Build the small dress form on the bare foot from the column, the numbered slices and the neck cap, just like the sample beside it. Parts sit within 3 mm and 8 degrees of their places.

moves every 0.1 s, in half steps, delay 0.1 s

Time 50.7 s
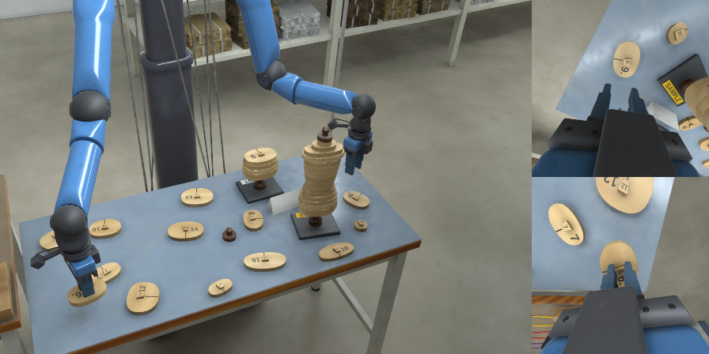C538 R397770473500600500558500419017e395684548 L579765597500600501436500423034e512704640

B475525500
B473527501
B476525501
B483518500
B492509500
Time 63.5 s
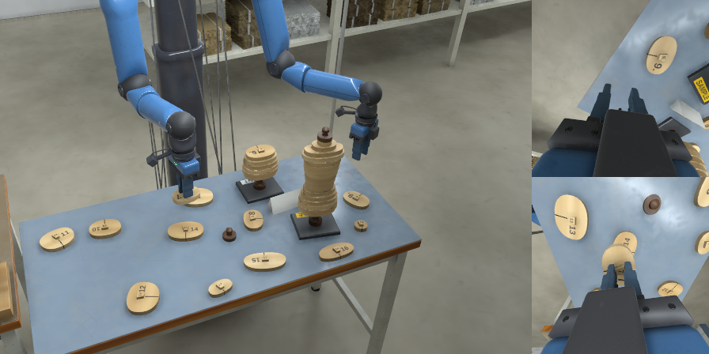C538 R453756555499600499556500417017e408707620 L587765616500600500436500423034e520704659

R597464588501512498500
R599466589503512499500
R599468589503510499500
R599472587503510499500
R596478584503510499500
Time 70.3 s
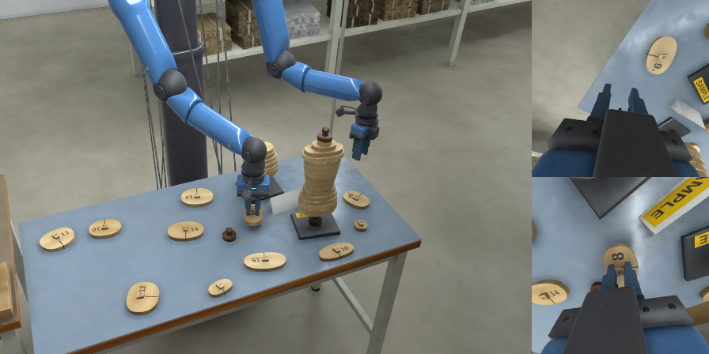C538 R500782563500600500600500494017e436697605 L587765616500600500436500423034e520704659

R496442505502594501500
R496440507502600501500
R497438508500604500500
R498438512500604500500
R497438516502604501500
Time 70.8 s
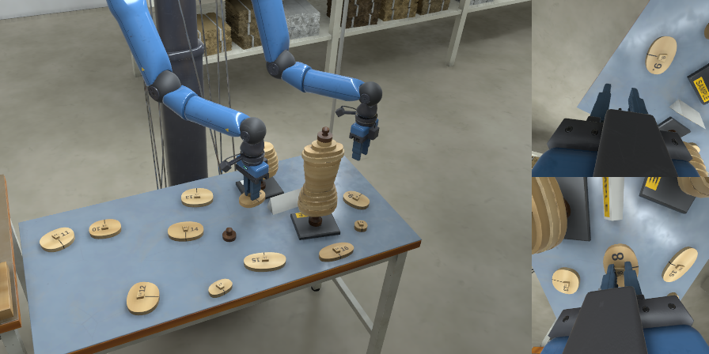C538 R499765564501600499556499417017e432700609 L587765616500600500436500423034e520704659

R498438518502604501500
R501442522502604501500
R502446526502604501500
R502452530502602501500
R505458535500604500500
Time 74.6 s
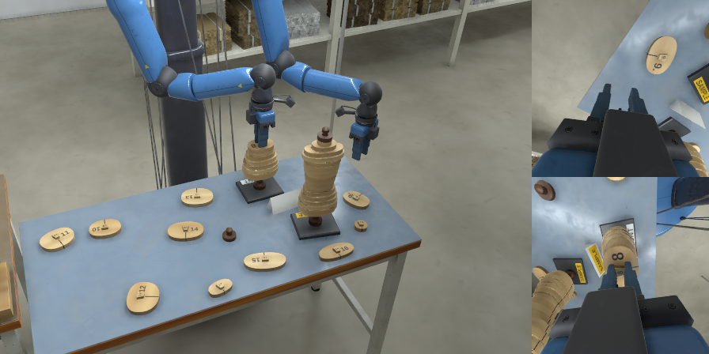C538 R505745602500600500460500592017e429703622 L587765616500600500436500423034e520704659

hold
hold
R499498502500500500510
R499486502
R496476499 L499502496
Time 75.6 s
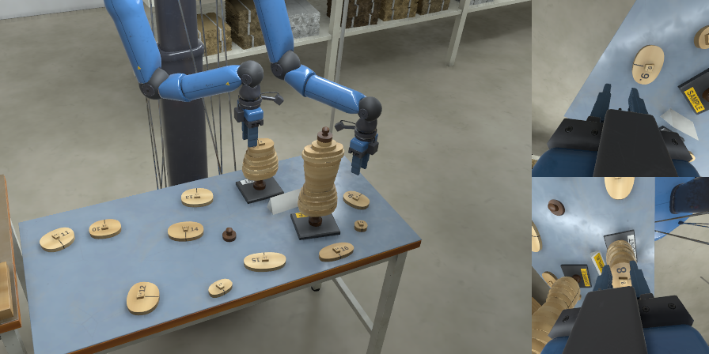C538 R494742598500600500461500592034e423705622 L586774604500600501436500423034e524703654

R395530454 L491544429
R390538452500504500500 L493530451
R388546451 L496516473
R388550451497504501500 L497506490
R386552450497504501500
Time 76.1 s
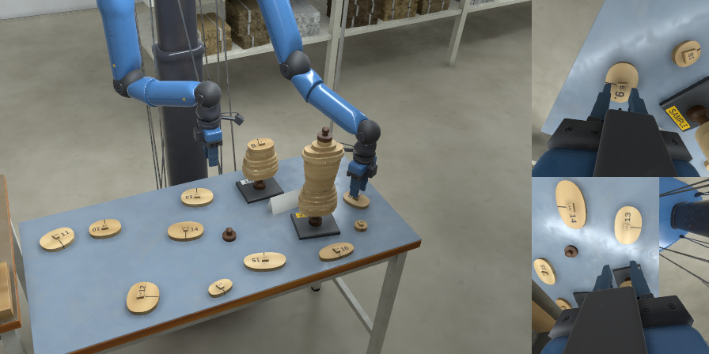C538 R464752584501600501464499593034e402707629 L584783589500600501436500423034e531697642

R389556449497504501500
R390558450497504501500
R390560450499504502500
R393562448499504502500
R395560449497504501500
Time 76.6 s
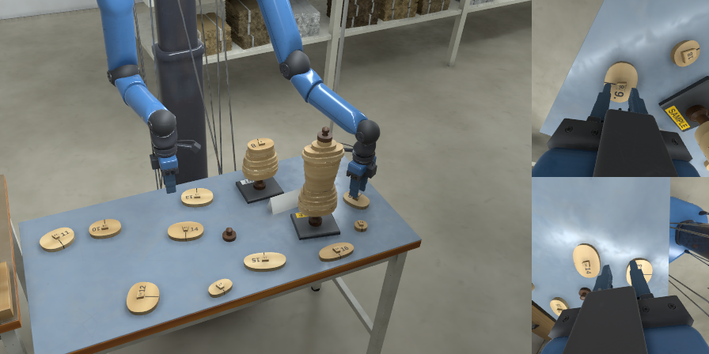C538 R433768570501600501468499595034e395706640 L584783590500600500436500423034e530697642

R400556453497504503500
R411550459
R428542465499502502500
R453528477
R475514487
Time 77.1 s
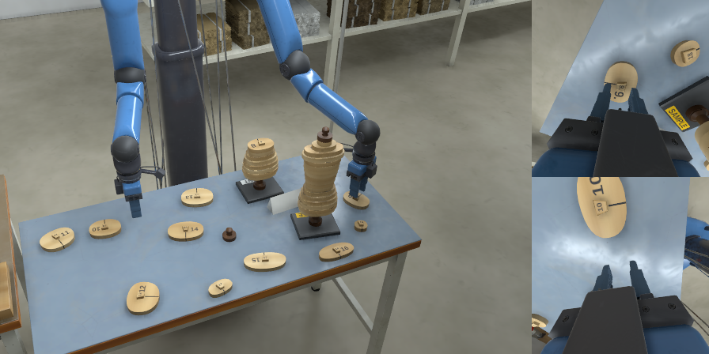C538 R409782559501600501471500596034e401707637 L584783590500600500436500423034e530697642

R489506494
R497500497
hold
hold
L503516499
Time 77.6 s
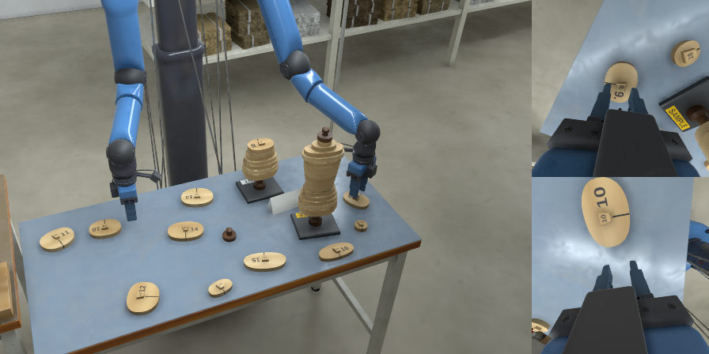C538 R407783558500600500471500596034e401707636 L584783590500600500436500423034e530697642

L503530499500502500500
L502528501
L500518500
L500510500
hold
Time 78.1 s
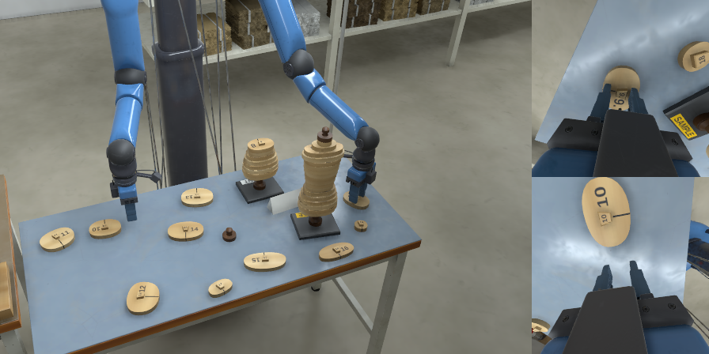C538 R407783558500600500471500596034e401707636 L584789590500600500435500424034e533695640

L500502500500500500466
hold
hold
hold
hold
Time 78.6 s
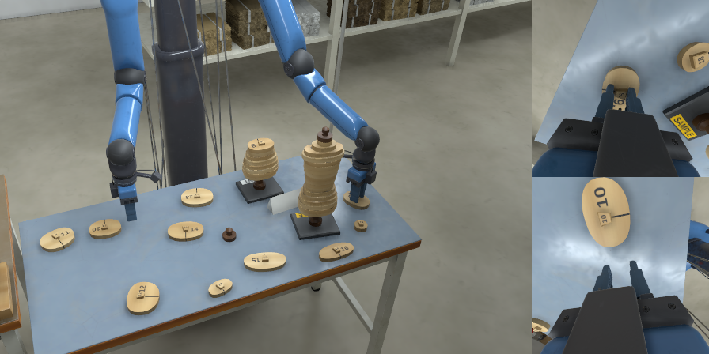C538 R407783558500600500471500596034e401707636 L584789589500600500435500424018e533695640

hold
L499496502
L499484502
L500474500
L500474500
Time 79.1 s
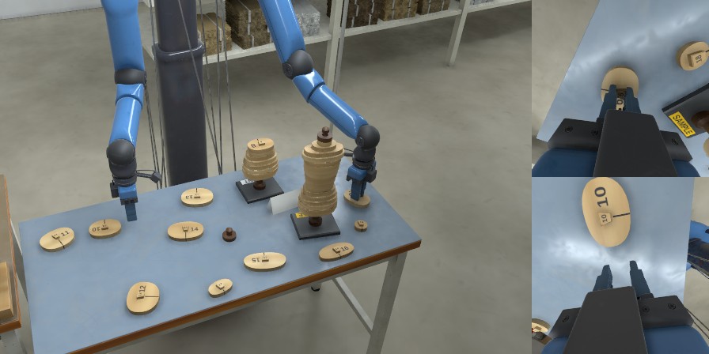C538 R407783558500600500471500596034e401707636 L584787590500600500435500424017e532696641

L500480500
L500490500
hold
hold
hold
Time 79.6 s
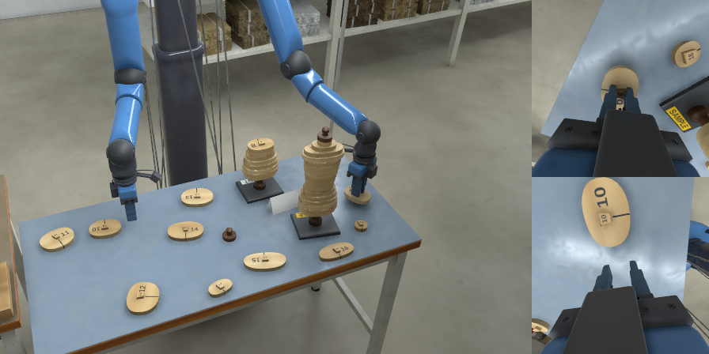C538 R407783558500600500471500596034e401707636 L584783590500600500435500424017e531697642

L500498500
R500490500e499490502 L500488500e499490502
R500474500e499474502 L500472500e499474502
R500462500e499462502 L500462500e497464501
R499458502e499460502 L497460501e497462501
R499466502e500462500 L497466501e500462500
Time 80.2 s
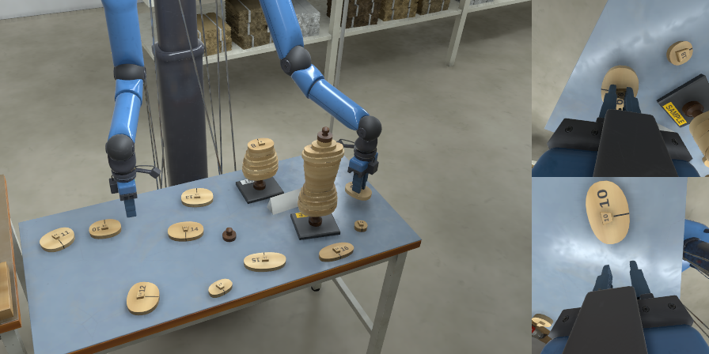C538 R407778558500600500471500596034e401702636 L584778589500600500435500424017e531692642

R500482500e500476500 L500480500e501474498
hold
hold
hold
hold
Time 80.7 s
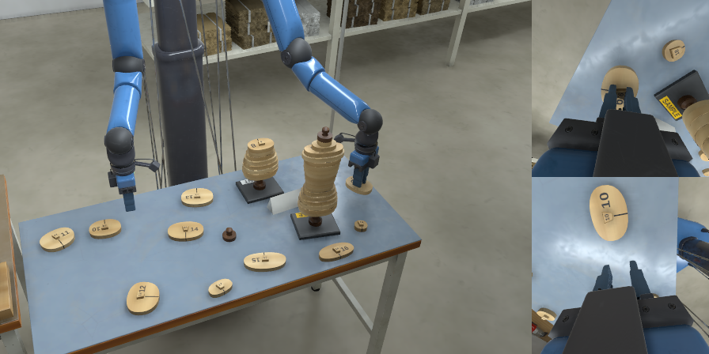C538 R407773558500600500471500596034e401697636 L584773589500600500435500424017e531687642

R496500499 L496496501500498500500
R479508493 L478484501500490500500
R461518484498502499500 L459472503500482500500
R448526478 L439458505498474499500
R443530476500502500500 L424446506500468500500
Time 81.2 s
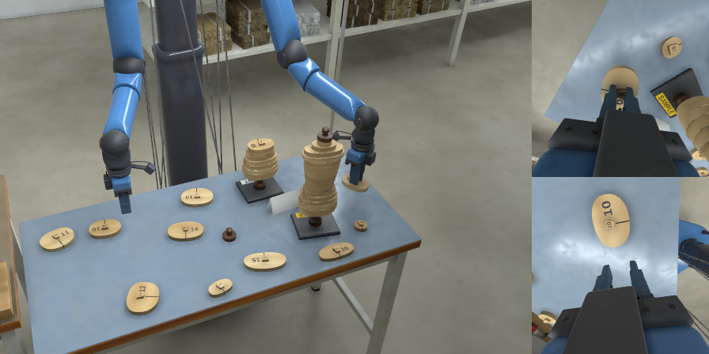C538 R403775556500600500471500596034e402697634 L580770590500600500441500419017e526690645

R443528476 L413438508500462500500
R448526480499502502500 L406430510499456502500
R465516486499502502500 L399428512501452503500
R482508492 L392426514501450503500
L387430516499450502500
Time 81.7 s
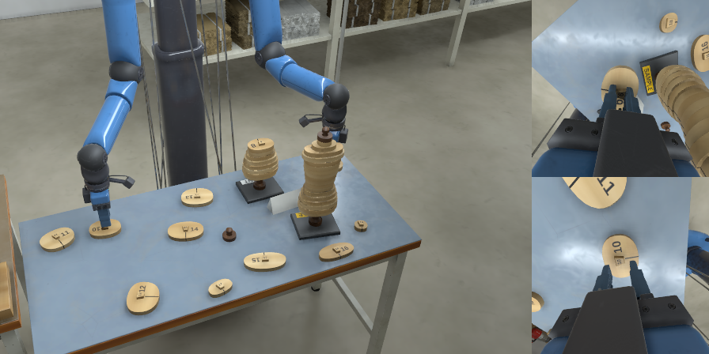C538 R389783550500600500473500596034e401697625 L555752592501600500476500403017e510696658

R497500501 L383436519499450502500
L378446524501452503500
L376460527501454503500
L382478529501460503500
L395494528499466502500
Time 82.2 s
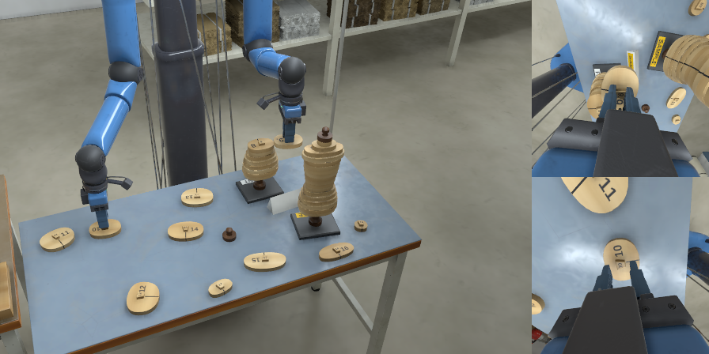C538 R388783550500600500473500596034e401697624 L522736598501600500522500402017e500697672

L427504521499476502500
L458510513501488503500
L482512504
L496512501
L500508500
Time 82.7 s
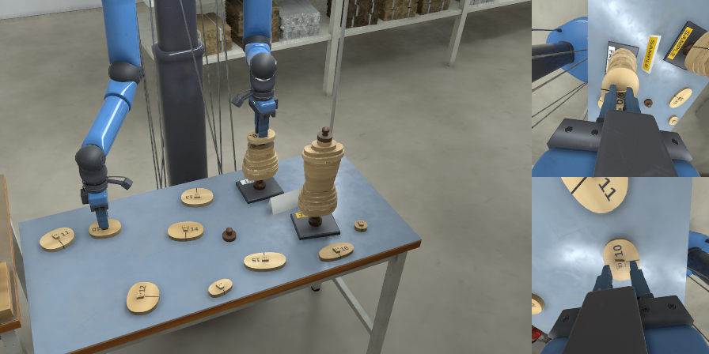C538 R388783550500600500473500596034e401697624 L505737603500600500539500408017e500697680

hold
hold
hold
hold
hold
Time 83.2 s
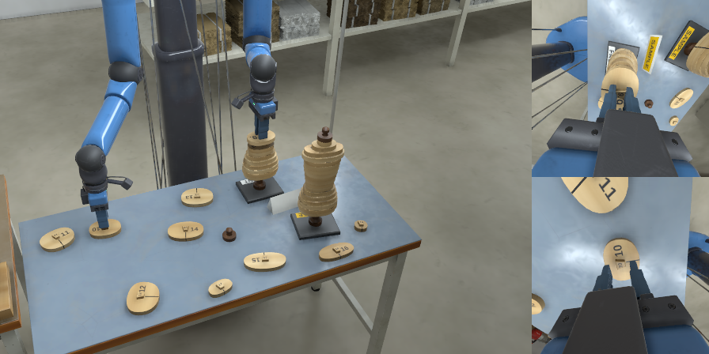C538 R388783550500600500473500596034e401697624 L505738603500600500539500408017e500697680

R500504500 L498504499498498499500
R500506500 L498508499
R500508500 L500510500
R500508500 L500510500
R500508500 L500510500
R500508500 L500510500
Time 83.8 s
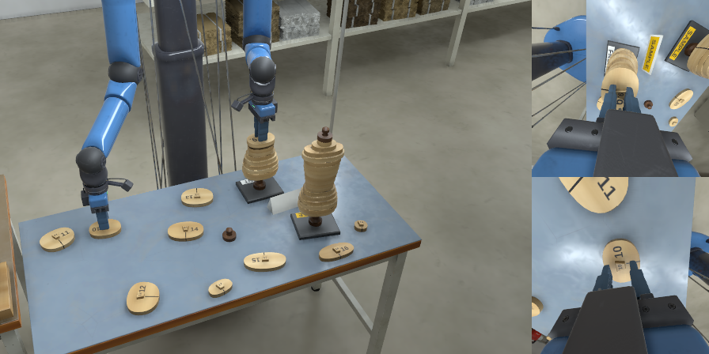C538 R388785550500600500473500596034e401697623 L505740602500600500540500408017e500697681

R500508500 L500508500
L500504500
hold
hold
R500510500 L500500500500500500510
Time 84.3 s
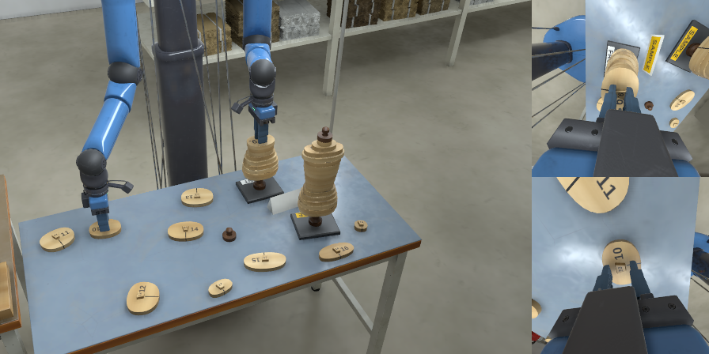C538 R388786550500600500473500596034e401697623 L505742602500600500540500408017e500697681

R500518500500500500466 L500498500500500500507
R500512500
R500504500
hold
hold
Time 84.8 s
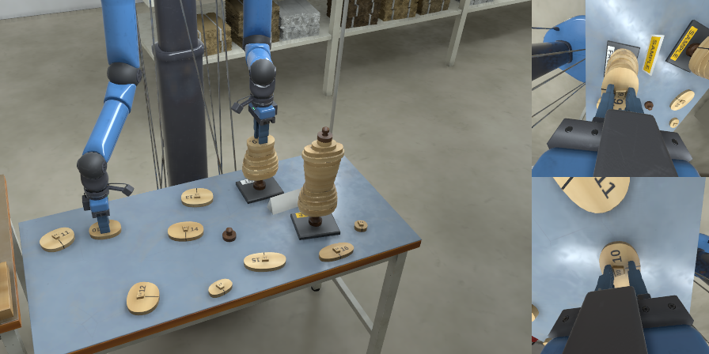C538 R388789550500600500473500596023e401697622 L505742602500600500540500408024e500697681

L498498499
R500500500 L498496499500500500510
R500488500 L500486500
R504474501 L506476500
R521460512 L530478500
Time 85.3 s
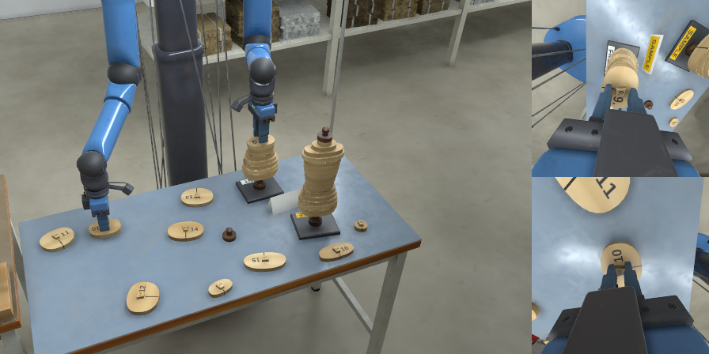C538 R388787550500600500473500596017e401697622 L505740602500600500540500408034e500697681

R545450522 L557484501500498500500
R569440532500498500500 L584490501500496500500
R584434539 L604496500500496500500
R595432543501496498500 L619500499500496500500
R603432546501496498500 L627504499501496498500
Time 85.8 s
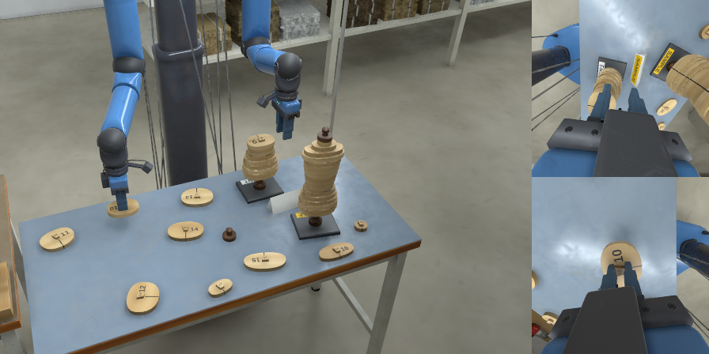C538 R405771558499600499472501596017e402697635 L526736602499600499542500409034e499697676

R606432549503496499500 L633506499501496498500
R608436550503496499500 L632508497501496498500
R610438548501496498500 L628508497501496498500
R610440548501494498500 L619508499501496498500
R612442549 L600508498501496498500
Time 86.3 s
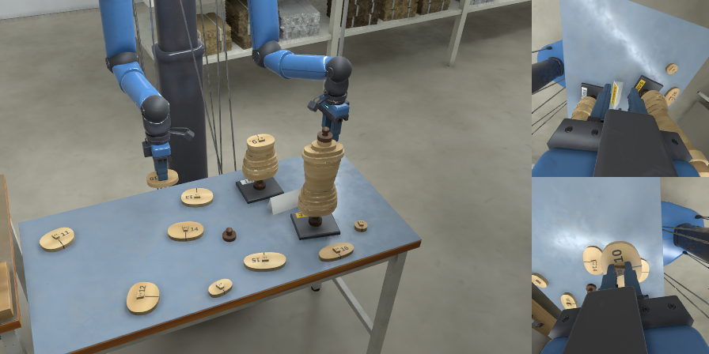C538 R434753571499600499468501595017e395696642 L561738602499600499546500411034e509696662

R613444552503496499500 L580508500
R613446552503494499500 L553504499501498498500
R615450552 L528502499
R615454552503496499500
R619458554501496498500
